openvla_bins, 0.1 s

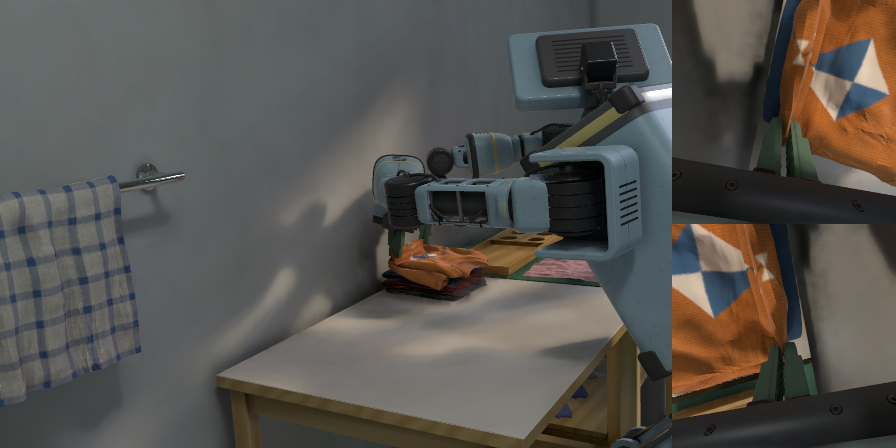R 234 39 2016, -16 97 20, -83 -24 51, 4. L 148 69 1890, -1 91 42, 83 24 -51, 7. Base. Camera 1280, -7 -98 -18

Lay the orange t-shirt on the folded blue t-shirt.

127 129 129 128 127 127 9 127 129 129 127 127 128 12 128 128 128
